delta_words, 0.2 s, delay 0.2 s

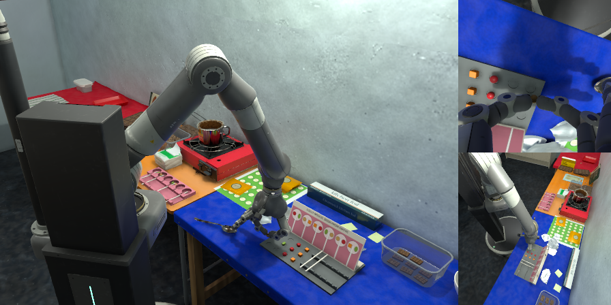R 125 871 1062, -3 100 2, -83 -4 56, 6, tips 0 -16 158, 30 114 166, 0 13 160, -30 116 164. Base. Camera 917, 0 46 89, 100 1 0

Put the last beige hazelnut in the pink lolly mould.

R left 49 up 28 away 50 tipaway 0 close 6t500502499i500500500m500497499r500496503 B500500500
